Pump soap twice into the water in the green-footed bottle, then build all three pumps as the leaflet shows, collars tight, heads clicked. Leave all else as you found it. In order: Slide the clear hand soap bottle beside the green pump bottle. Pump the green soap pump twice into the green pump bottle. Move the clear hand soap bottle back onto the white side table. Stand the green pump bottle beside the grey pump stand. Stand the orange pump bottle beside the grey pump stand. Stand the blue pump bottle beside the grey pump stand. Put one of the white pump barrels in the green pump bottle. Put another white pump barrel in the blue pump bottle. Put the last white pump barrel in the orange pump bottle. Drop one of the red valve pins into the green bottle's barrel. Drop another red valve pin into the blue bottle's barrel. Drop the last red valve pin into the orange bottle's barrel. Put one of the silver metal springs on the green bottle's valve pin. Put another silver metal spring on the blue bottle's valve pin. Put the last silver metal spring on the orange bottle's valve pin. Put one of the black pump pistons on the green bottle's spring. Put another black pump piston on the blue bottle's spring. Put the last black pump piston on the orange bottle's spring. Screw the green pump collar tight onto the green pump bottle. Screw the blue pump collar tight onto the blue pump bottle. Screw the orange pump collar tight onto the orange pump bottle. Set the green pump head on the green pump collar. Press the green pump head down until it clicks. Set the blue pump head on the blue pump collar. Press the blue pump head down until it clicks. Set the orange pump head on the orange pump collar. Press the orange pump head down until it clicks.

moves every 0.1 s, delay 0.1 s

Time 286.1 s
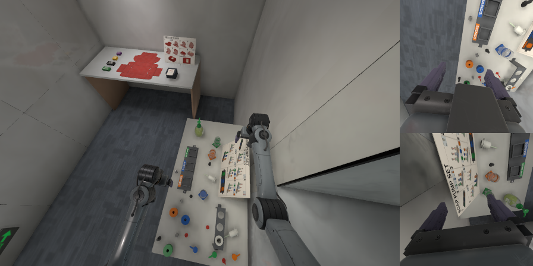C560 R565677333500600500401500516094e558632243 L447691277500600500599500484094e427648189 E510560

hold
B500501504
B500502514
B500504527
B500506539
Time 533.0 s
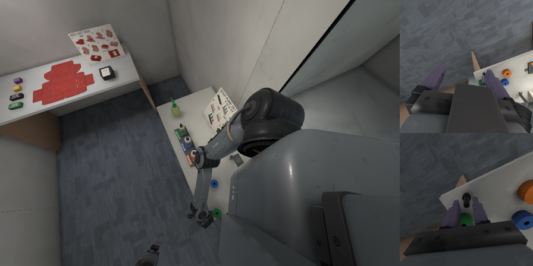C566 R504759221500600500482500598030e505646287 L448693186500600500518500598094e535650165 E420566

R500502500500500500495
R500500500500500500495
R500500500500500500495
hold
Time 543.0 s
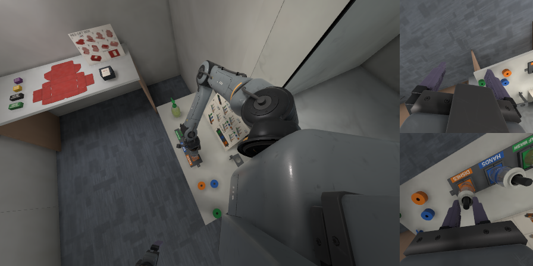C566 R487730316499600500482500598030e509604363 L448693186500600500518500598094e535650165 E420566

hold
hold
hold
hold
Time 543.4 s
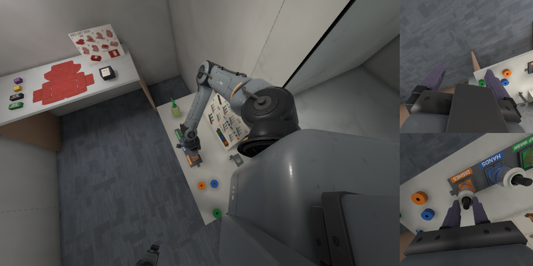C566 R487730316499600500482500598030e509604363 L448693186500600500518500598094e535650165 E420566

hold
hold
hold
hold
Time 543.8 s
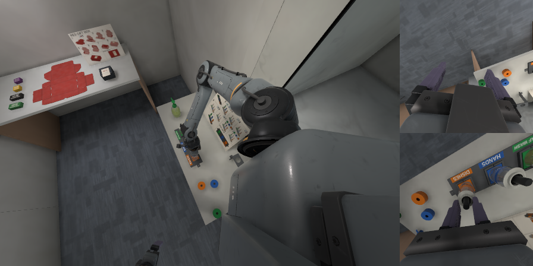C566 R487730316499600500482500598030e509604363 L448693186500600500518500598094e535650165 E420566

hold
hold
hold
hold
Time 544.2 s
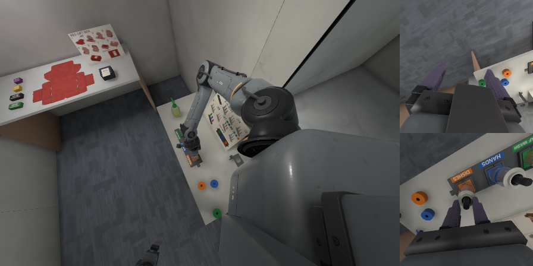C566 R487730316499600500482500598030e509604363 L448693186500600500518500598094e535650165 E420566

hold
hold
hold
hold
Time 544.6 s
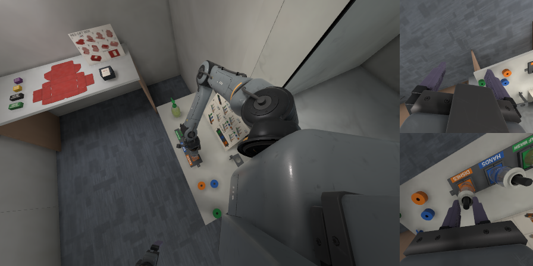C566 R487730316499600500482500598030e509604363 L448693186500600500518500598094e535650165 E420566

hold
hold
hold
hold
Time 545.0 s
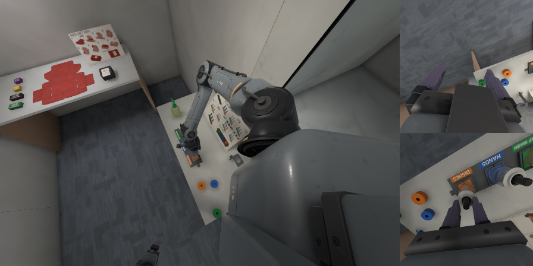C566 R487730316499600500482500598030e509604363 L448693186500600500518500598094e535650165 E420566

hold
hold
hold
hold
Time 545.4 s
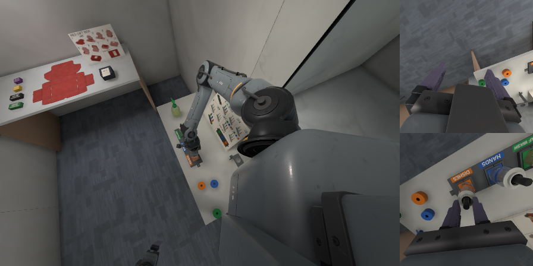C566 R487730316499600500482500598030e509604363 L448693186500600500518500598094e535650165 E420566

hold
R500490500
R500480500
R501478497
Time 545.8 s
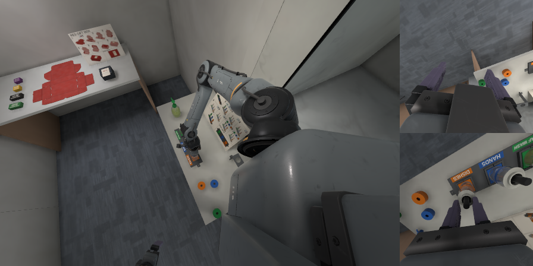C566 R487728315499600499482500598030e509603364 L448693186500600500518500598094e535650165 E420566

R503481492501501500540e498491503
R506488485500502500540
R508496479500501500540
R512503471500502499540
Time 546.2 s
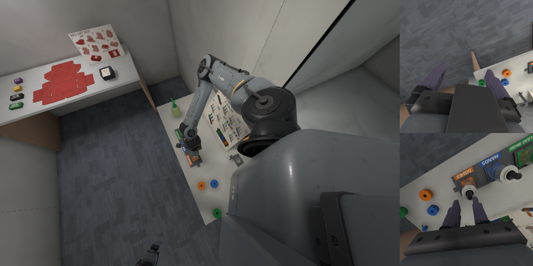C566 R488720312499600500484500599030e510600366 L448693186500600500518500598094e535650165 E420566

R514507465500503500538
R517510460500503500500
R519513457500503500500
R518515455500503500500
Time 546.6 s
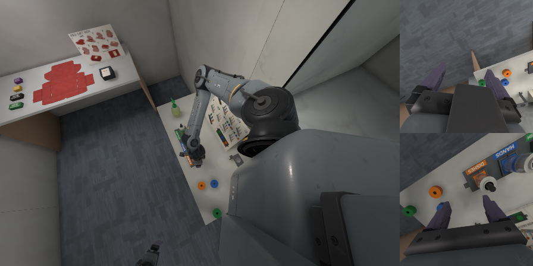C566 R494723297500600500487500599076e505608360 L448693186500600500518500598094e535650165 E420566

R518516454500504500500
R518516455500504500500e490531466
R519515455500503500500
R518515456500503500500
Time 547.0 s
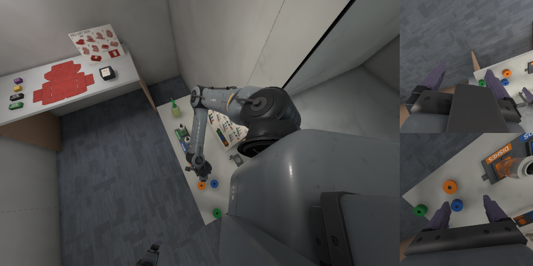C566 R502730277500600500493500600076e500622346 L448693186500600500518500598094e535650165 E420566

R518515456500503500500
R518515455500503500500
R519515455500504500500
R519516455500504500500
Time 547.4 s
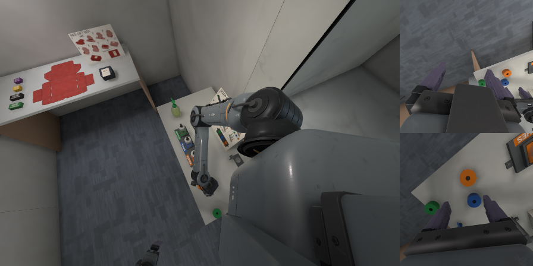C566 R510736257500600500497500600076e501635329 L448693186500600500518500598094e535650165 E420566

R518516456499503500500
R518515456499503500500
R518515457500503500500
R517514458500503500500
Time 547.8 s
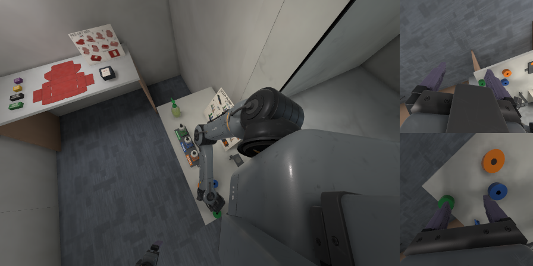C566 R519744235500600500504500600076e506646305 L448693186500600500518500598094e535650165 E420566

R515512464500503500500
R511508473500502500500
R507504482500501500500
R503502491
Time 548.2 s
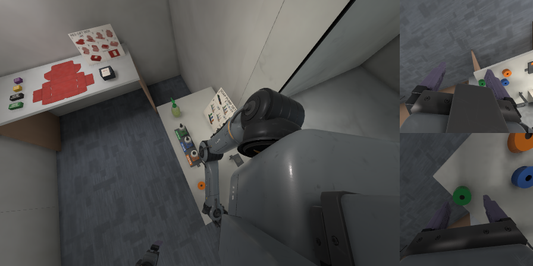C566 R525749221500600500507500600076e510648294 L448693186500600500518500598094e535650165 E420566

R502502497
R501502500
hold
hold
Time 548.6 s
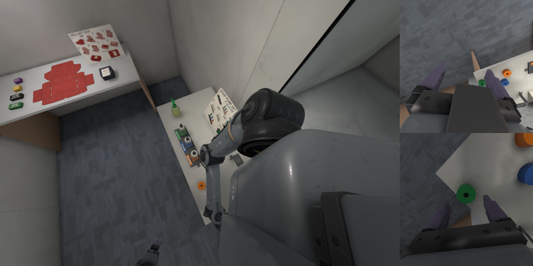C566 R526750219500600500508500600076e511648291 L448693186500600500518500598094e535650165 E420566

hold
hold
hold
hold
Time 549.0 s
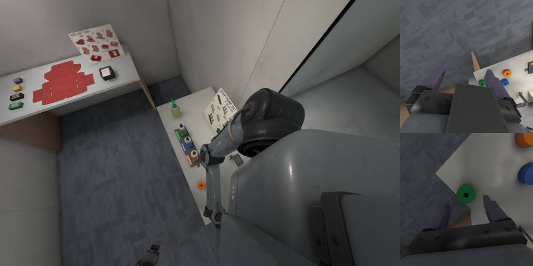C566 R526750219500600500508500600076e511648291 L448693186500600500518500598094e535650165 E420566

hold
R499509500
R499518500
R500521499
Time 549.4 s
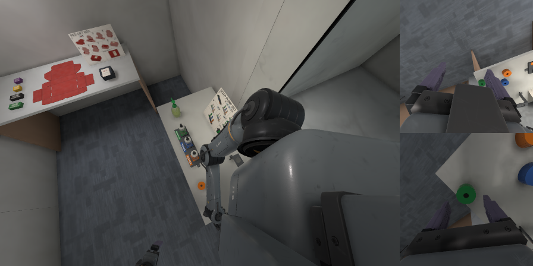C566 R526751219500600500508500600076e511648290 L448693186500600500518500598094e535650165 E420566

R500520499499501500500
R500517500
R500514500500500500500
R501512499
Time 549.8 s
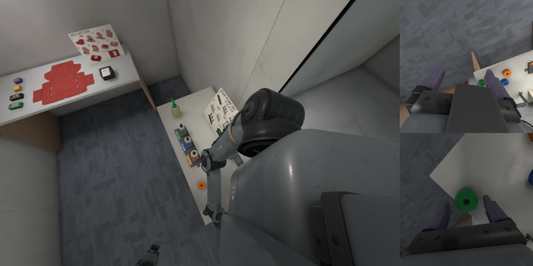C566 R526760219500600500509500600076e512649286 L448693186500600500518500598094e535650165 E420566

R501512499500500500493
R500512500
R499510501
R500505500500500500493
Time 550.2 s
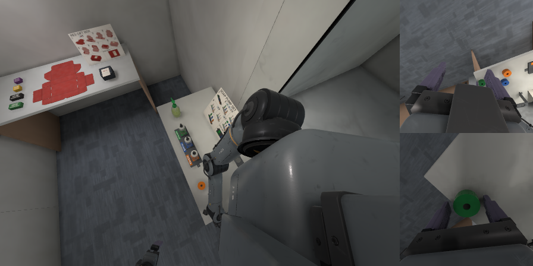C566 R526766218500600500508500600069e515649280 L448693186500600500518500598094e535650165 E420566

R501502500500500500494
hold
R500500500500500500493
hold
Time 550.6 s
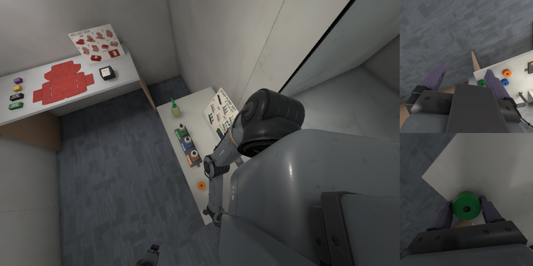C566 R526767218500600500508500600063e515649280 L448693186500600500518500598094e535650165 E420566

R499500500500500500493
hold
hold
hold
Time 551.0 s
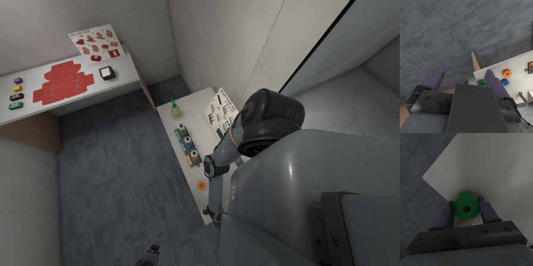C566 R526767218500600500508500600056e515649280 L448693186500600500518500598094e535650165 E420566

hold
hold
hold
hold
